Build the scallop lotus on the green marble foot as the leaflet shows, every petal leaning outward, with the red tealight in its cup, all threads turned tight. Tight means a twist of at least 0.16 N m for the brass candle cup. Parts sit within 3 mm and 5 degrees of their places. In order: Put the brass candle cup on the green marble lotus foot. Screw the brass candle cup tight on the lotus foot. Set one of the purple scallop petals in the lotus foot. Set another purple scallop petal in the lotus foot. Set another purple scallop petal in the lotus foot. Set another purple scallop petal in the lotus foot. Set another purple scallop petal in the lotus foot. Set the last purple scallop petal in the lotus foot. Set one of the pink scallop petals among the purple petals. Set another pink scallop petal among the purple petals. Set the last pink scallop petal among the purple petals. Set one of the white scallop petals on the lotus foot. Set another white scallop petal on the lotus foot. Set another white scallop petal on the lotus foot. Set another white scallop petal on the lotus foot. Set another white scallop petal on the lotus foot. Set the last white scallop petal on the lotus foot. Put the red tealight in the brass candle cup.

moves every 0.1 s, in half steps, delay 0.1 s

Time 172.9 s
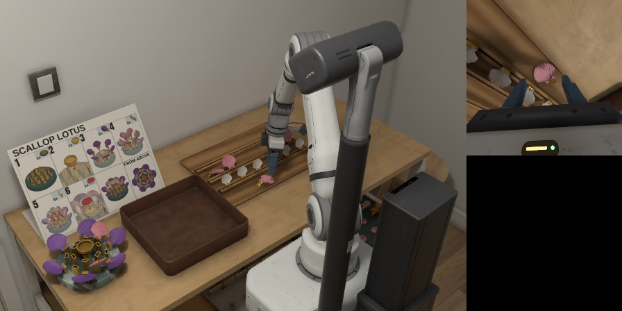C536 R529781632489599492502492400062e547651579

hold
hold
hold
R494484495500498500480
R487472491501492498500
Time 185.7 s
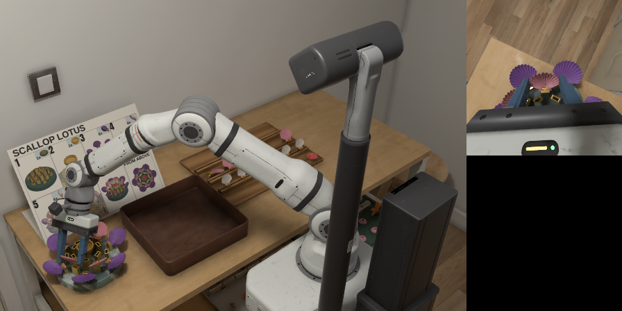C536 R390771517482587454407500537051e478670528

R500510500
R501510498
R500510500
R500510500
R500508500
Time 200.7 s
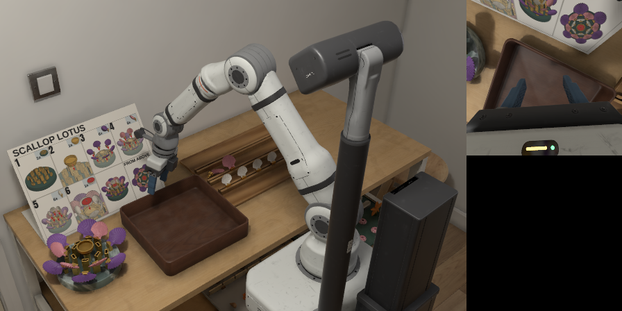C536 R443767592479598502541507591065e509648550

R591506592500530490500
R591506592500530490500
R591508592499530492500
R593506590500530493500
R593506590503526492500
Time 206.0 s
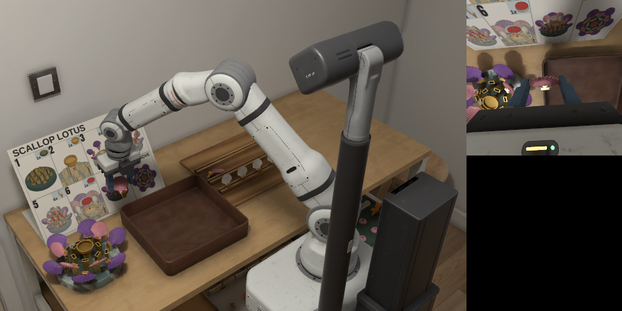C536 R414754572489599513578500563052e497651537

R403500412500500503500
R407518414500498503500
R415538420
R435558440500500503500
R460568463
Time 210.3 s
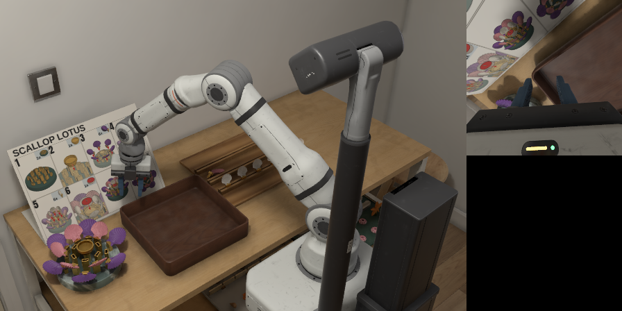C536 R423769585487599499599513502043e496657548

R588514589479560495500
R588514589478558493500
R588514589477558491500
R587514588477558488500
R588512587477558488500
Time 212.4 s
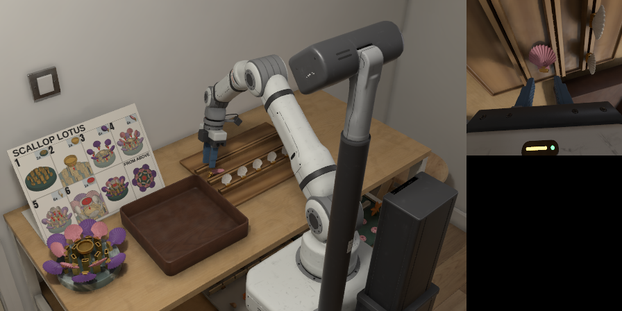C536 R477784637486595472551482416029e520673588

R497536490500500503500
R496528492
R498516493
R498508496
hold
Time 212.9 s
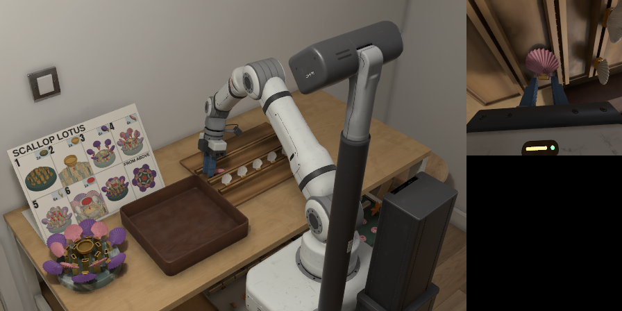C536 R476791635484595472551483416024e518676589

hold
R501500498500500500484
hold
hold
hold
hold
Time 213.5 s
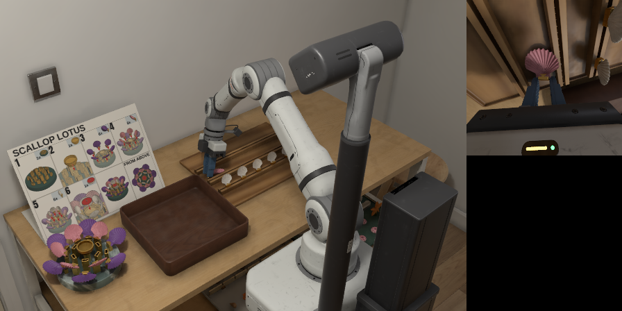C536 R476791635484595472551483416018e518676589

hold
R500486500
R499474504502500501500
R494462518512496511500
R489460532523494522500
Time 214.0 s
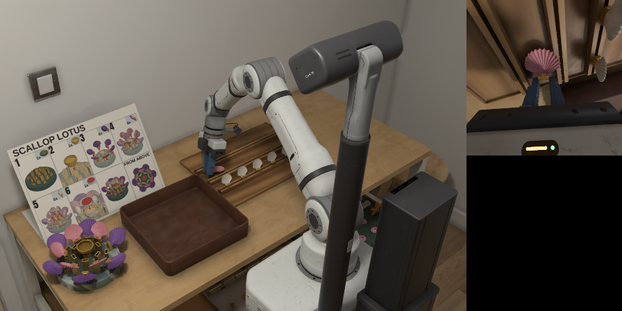C536 R476789635484595472551484416017e519675588

R484474538529492528500
R483492537531492528500
R489508529523494519500
R497516515511498508500
R498518506505500504500
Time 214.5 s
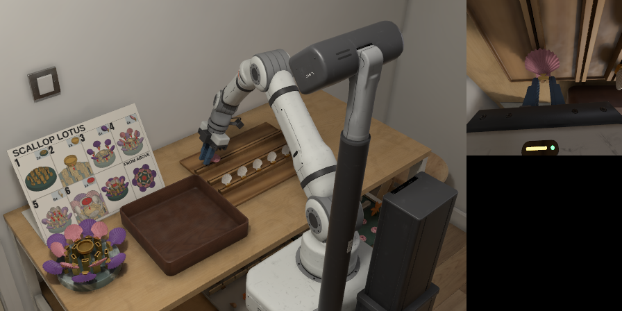C536 R472784644465594493557515419017e523668586

R499516502
hold
hold
hold
R501500498500500500510
R501500498500500500507
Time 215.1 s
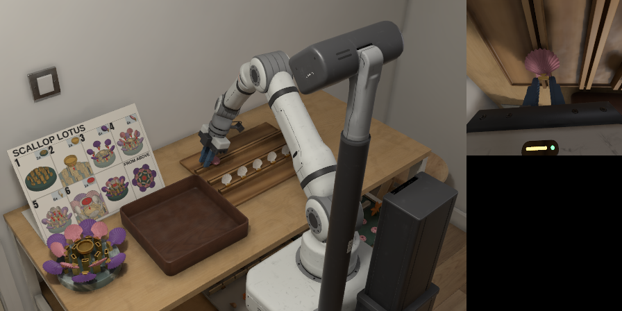C536 R472787645464593495557517419017e523670587

hold
hold
R500498500
R504486501
R512472504497498500500
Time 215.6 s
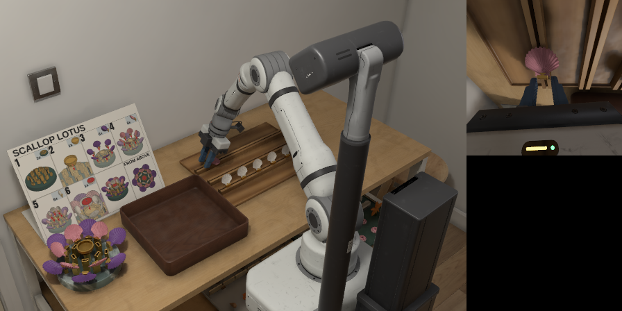C536 R472787645464593495557517419024e523670587

R527458515492488501500
R537456527485478504540
R540470534480472507540
R534488532478472509540
R524504525484480505532
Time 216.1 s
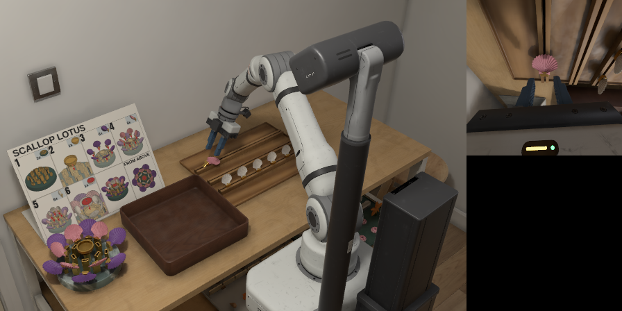C536 R481778651463590478569511428037e529671591

R514512515493490502500
R506510505
R502504501
R500502500500500500500
hold
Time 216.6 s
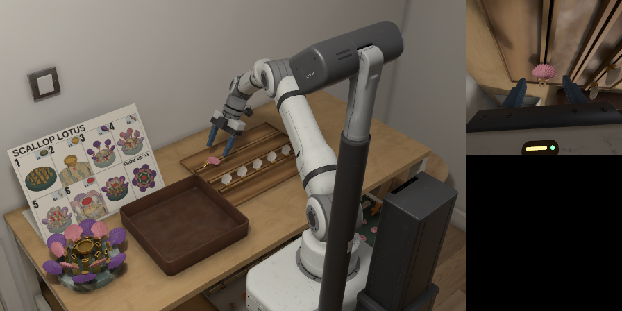C536 R483779654463588471574509433065e530679596

hold
R496512495498504503500
R490526490495508504500
R487536488495508504500
R485534487498506503500
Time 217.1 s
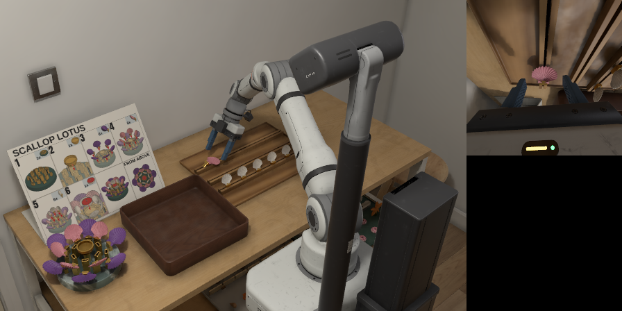C536 R482783652460587470571508430065e530680597

R488528489
R492520491
R495512496
hold
hold
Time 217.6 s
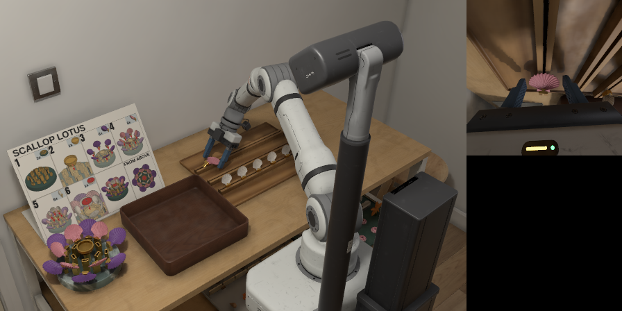C536 R479789650459586470570509429065e528683598

R498498499500500500477
hold
hold
hold
hold
hold
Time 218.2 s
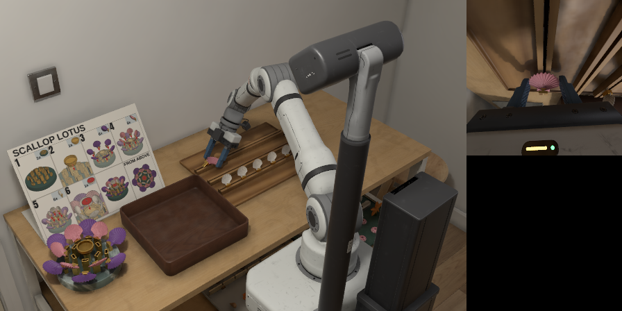C536 R479789650459586470570509429052e528683598

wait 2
R501484498
R498466493
R486450472
R467444446501500496500
R454448421503502490500
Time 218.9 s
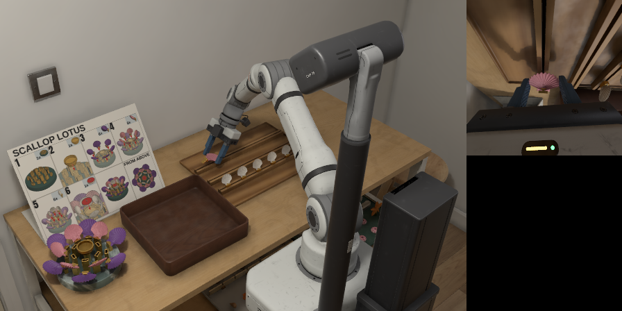C536 R478783648459586470569509429051e528678595

R445460405505506484500
R443472399505508476500
R443478396507510470500
R443484396509510467500
R444486397510512465500
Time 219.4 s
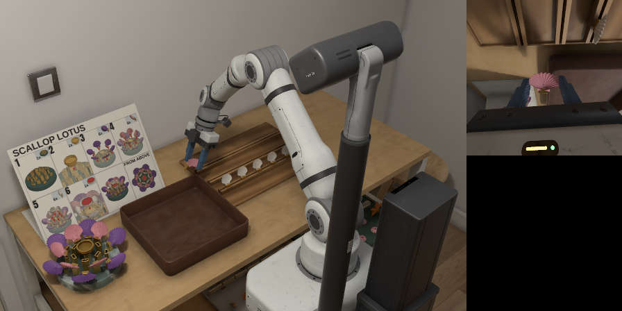C536 R463773623473593476566500425051e518661576

R443486399510512465500
R443486399512512467500
R444486397512514467500
R444486397512514469500
R444484397514514468500
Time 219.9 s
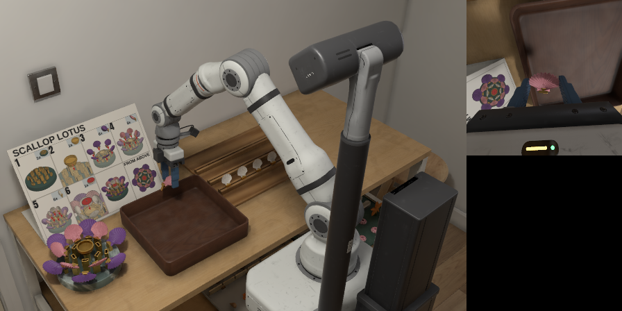C536 R448770595502599488555489417051e504655557

R444484397514512468500
R441486397515512469500
R443486399517512470500
R444484397517512470500
R443486396517512470500
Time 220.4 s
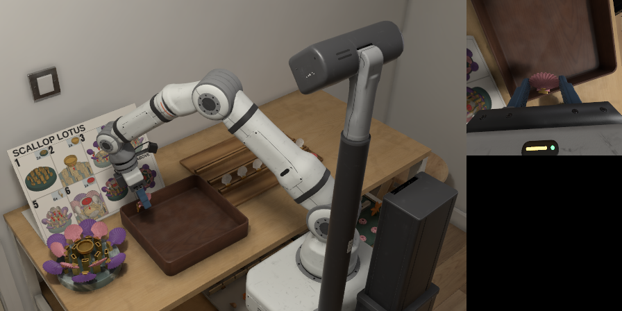C536 R432766568530595500541487410051e488661539

R441492397515510476500
R442502400511508481500
R451514415507504490500
R462528433504502495500
R478532462
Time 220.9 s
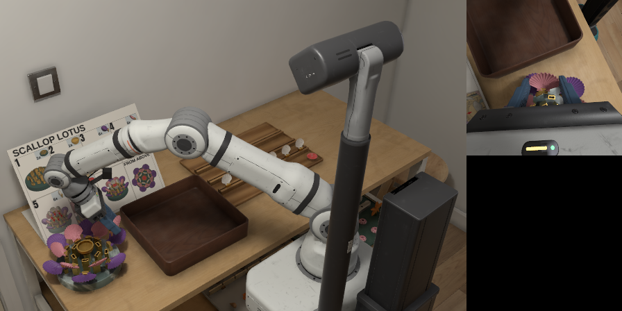C536 R417765541549587508531491405051e473678524

R492530487
R498518499
hold
hold
hold
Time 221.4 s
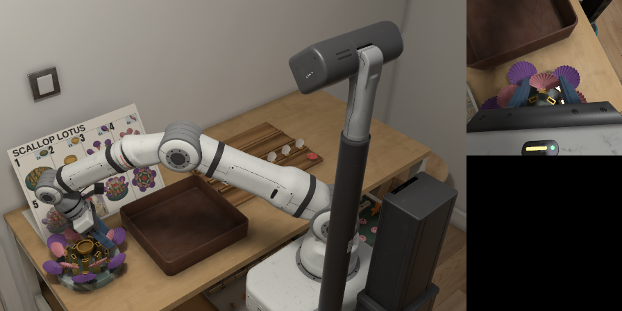C536 R414771536549587508531491405051e469683522

R502502501
R503506500500502503500
R503510500
R502510501
R502510501
R500510500
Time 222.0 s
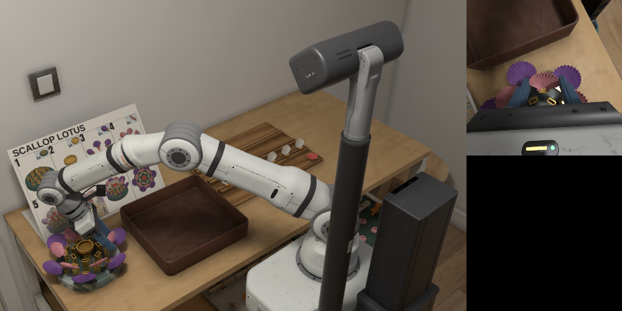C536 R414773536548587508530492405051e470683522

R501510498
R500512500
R500512500
R500510500
R500508500
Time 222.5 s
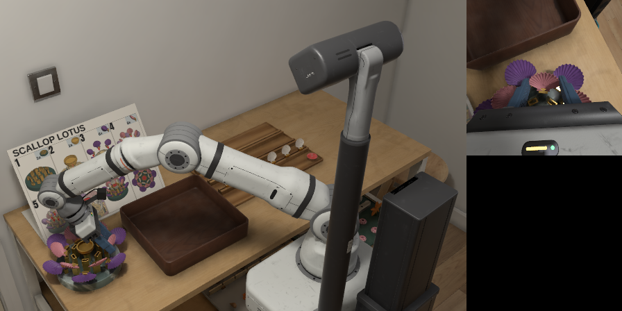C536 R414775536548587508530492405051e469684522

hold
hold
R500500500500500500510
R500500500500500500508
hold
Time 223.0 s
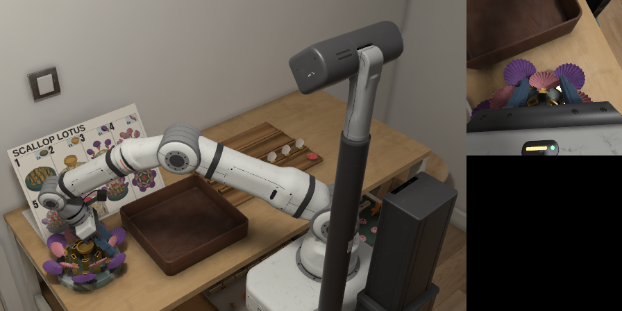C536 R414776536548587508530492405058e469685522

hold
R502492501
R502476501
R512458514
R535446540499500502500
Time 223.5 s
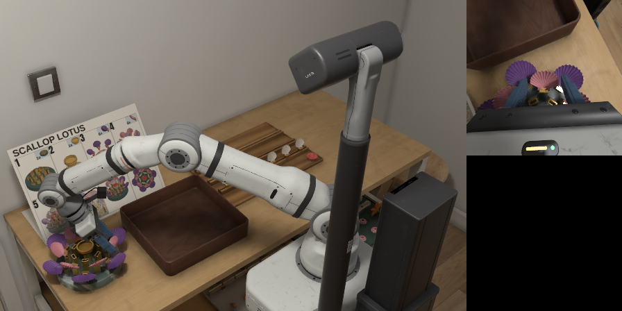C536 R414773536548587508530492405059e469684522

R559450568495498504475
R576466586491496508500
R583482593488494513500
R583492596485492517500
R585498597483492520500
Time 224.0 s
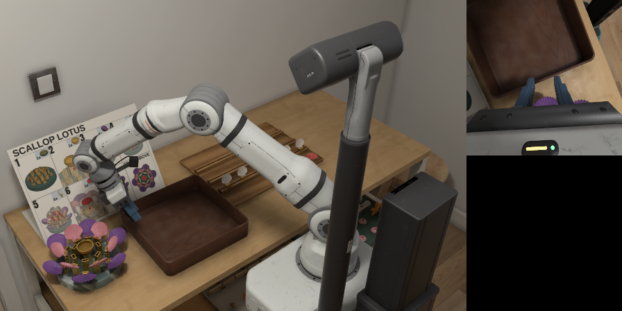C536 R433764557541591503534487407034e483665532

R583500596483490520500
R583500596485490521500
R583502596485490521500
R583502596483490523500
R582502598486490522500
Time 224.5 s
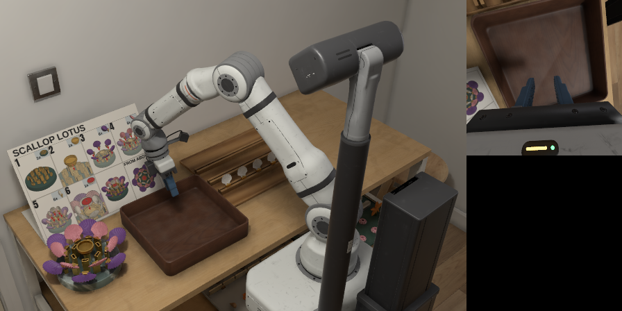C536 R455765583522597491546481413034e502652547

R582502598486490522500
R583502596486490522500
R583504596487492521500
R585508594489492519500
R579516588491492516500
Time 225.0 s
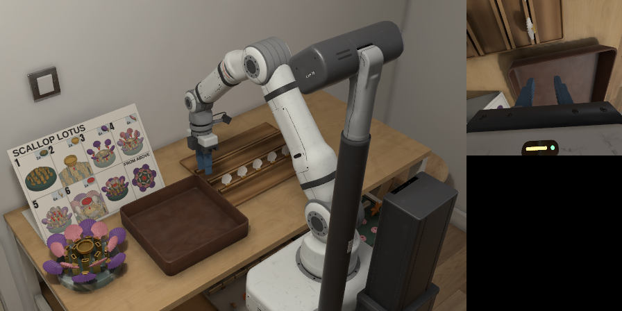C536 R478766609503598480556482420034e518649562

R569526575495494511500
R551532552
R530532527
R514526508500500500500
R504512501
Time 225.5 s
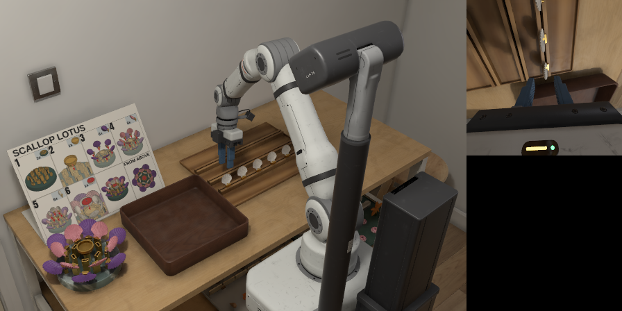C536 R492773624497597476561483422034e526655575

hold
hold
hold
R498516496500500500488
R497532490
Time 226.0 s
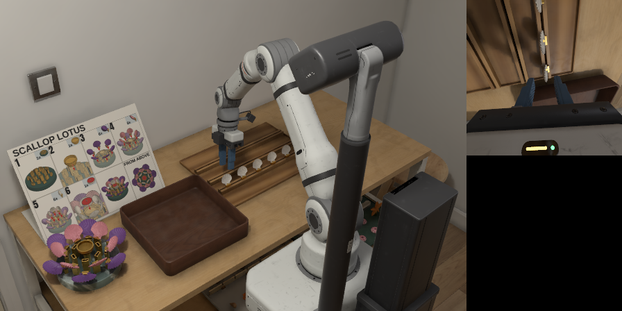C536 R492774624497597476560483422034e526656576

R497540488
R497538488
R500532490
R499524494
R500512497
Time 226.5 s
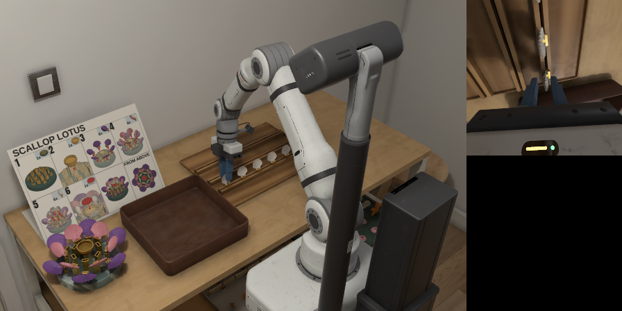C536 R492784621497597476561482422022e524660579

R500504497
hold
R500500500
R500500500502500501478
hold
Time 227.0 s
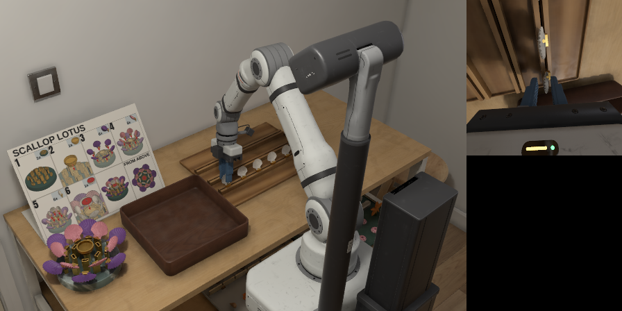C536 R492785621497597476561483422022e523660579

hold
hold
hold
hold
hold
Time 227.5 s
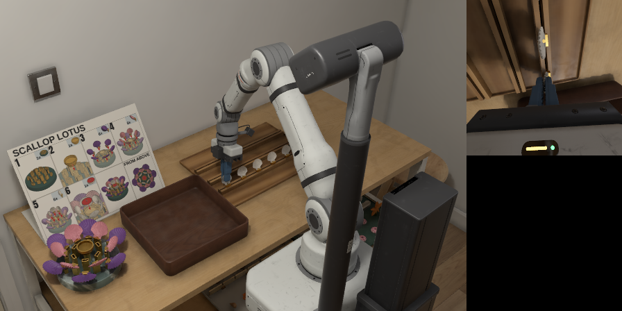C536 R492785620496597477561483422003e523660579

hold
R500482500
R498466499
R492450494
R480446483
R451448462
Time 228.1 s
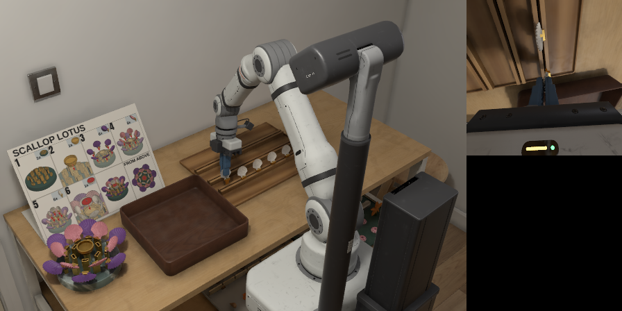C536 R490777620496597477561484422003e524657576

R422458438498496499500
R404470425500490500500
R399476421500486500500
R400478419500484500500
R400480419500484500500
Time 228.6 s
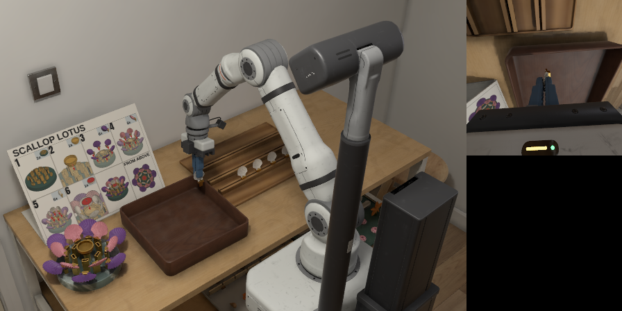C536 R468768602499597477566483427003e516651564

R400480419499482502500
R400480419499482502500
R399480421499482502500
R399480421499482502500
R399480421499482502500
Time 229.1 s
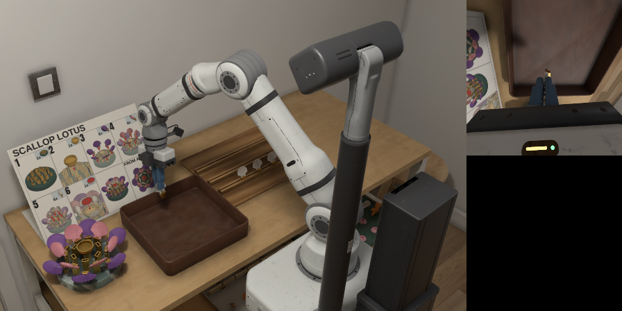C536 R440762580503597477578483439003e503653552

R400480419499482502500
R400482419500482500500
R400484419500482500500
R398486420499482502500
R398492420498482503500
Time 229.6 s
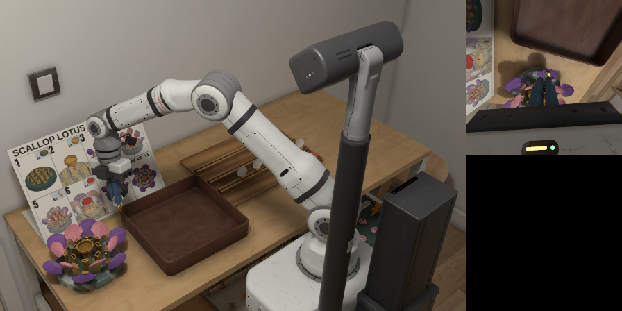C536 R413757559507597478587483453003e489661542

R399502418497486500500
R404512422497490500500
R420532436499494502500
R442546455
R468546476
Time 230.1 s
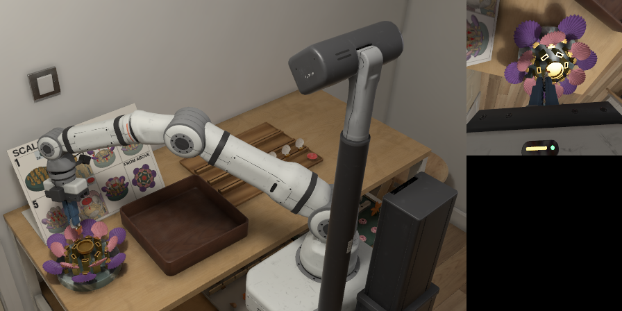C536 R388761539509597477591483463003e472681533

R489536492
R498518499
R500506500500498500500
R500500500
hold
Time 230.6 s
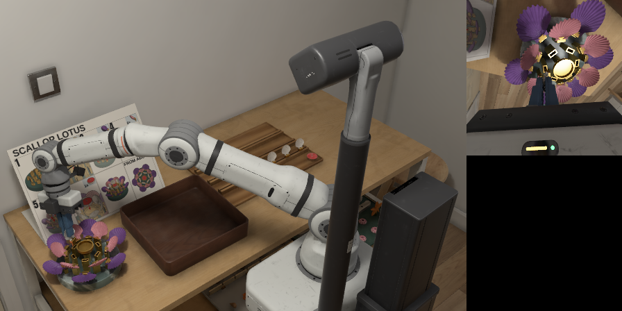C536 R385767537509597477592483464003e468689532

hold
R502502501502502501500
R502506501
R500508500
R500512500
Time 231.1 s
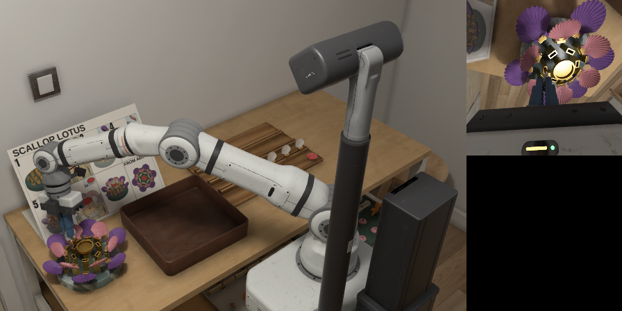C536 R386768537508597478591484463003e469688531

R500512500
R500510500
R501510498
R501512498
R501512498
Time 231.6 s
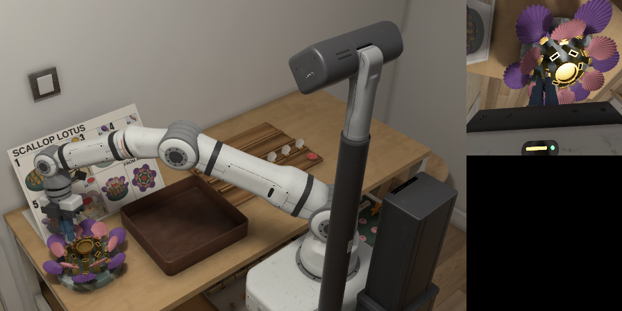C536 R385771537508597478591484463003e468690532

R502510501
R502506501
hold
hold
R503502500500500500512
hold
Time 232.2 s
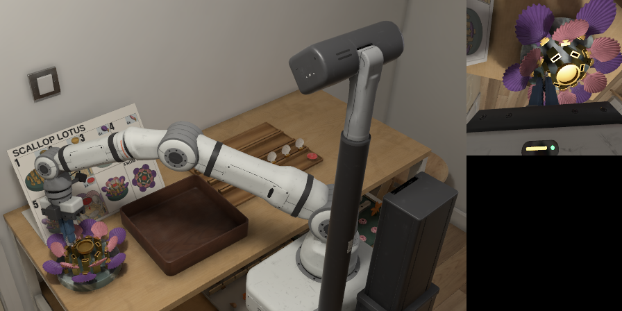C536 R385773537508597477591484463003e468690532

hold
hold
R499490502
R496474505
R507454520
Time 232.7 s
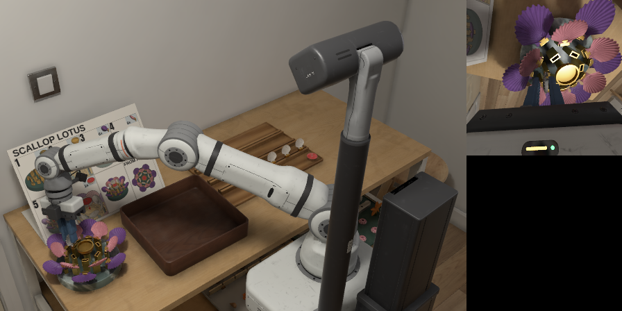C536 R386772538508597477591484463015e468690532

R525436541
R551432562500502500519
R575448577
R593470583501504498500
R599484585502506497500
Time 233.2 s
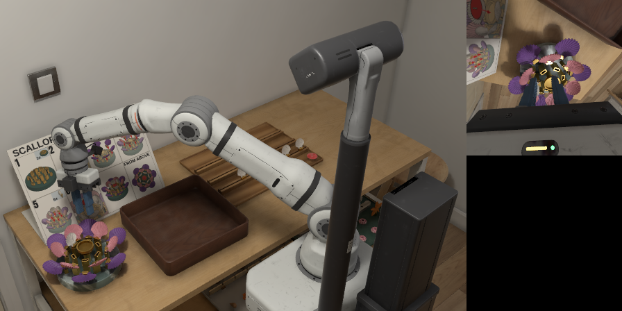C536 R398758552507597478591484462029e476676537

R600494583502506497500
R601500582502508497500
R604504581502510497500
R604508581504510495500
R604510581504510495500
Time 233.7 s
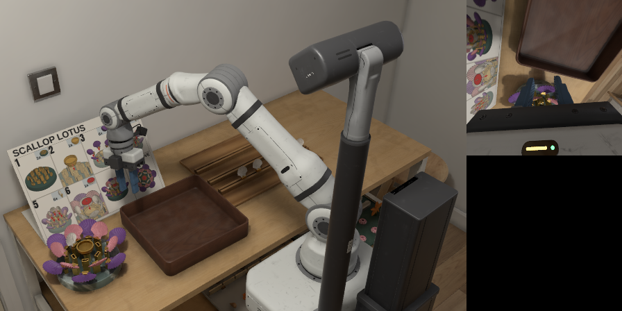C536 R426757574508597479587483454034e493660547

R602510580504510498500
R602508580504510498500
R602508580504510495500
R602510580504510495500
R604510581505510496500
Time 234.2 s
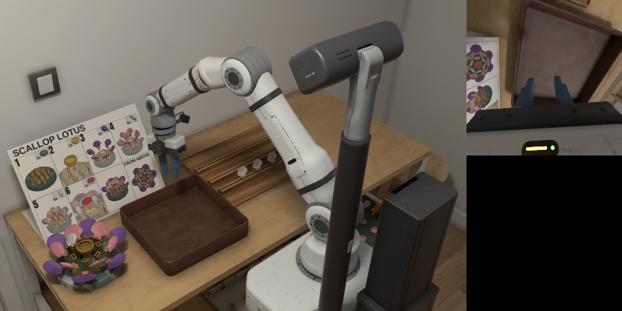C536 R454760596509598481582482446034e506653556

R604510581504510498500
R602510580504510498500
R601510582504510498500
R602510580504510495500
R602510580504510495500
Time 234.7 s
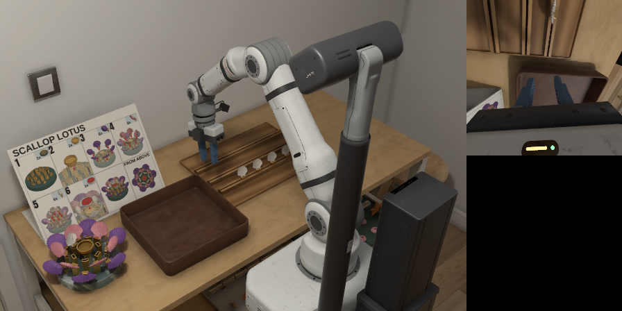C536 R482763618508598483576483437034e519651566

R602510580504510498500
R604510581504510498500
R603510583505510496500
R601510582505510496500
R602512580504510498500
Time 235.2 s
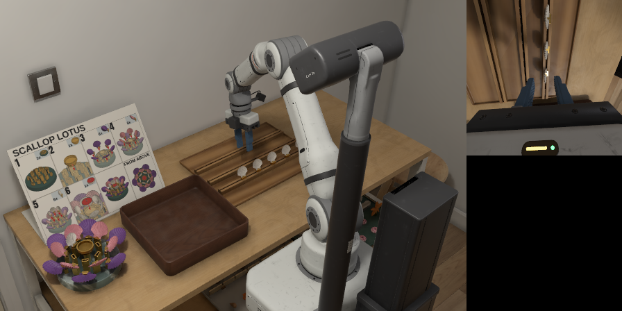C536 R510766640509598485569483430034e532654577

R602510580504510498500
R601510582502508497500
R601510582502506497500
R602512580504506498500
R596514573
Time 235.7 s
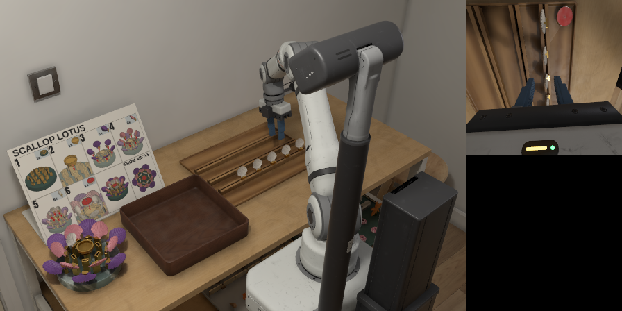C536 R538769661510599487563483424034e544663589

R581516562
R560518547501502498500
R539520528
R521516513
hold
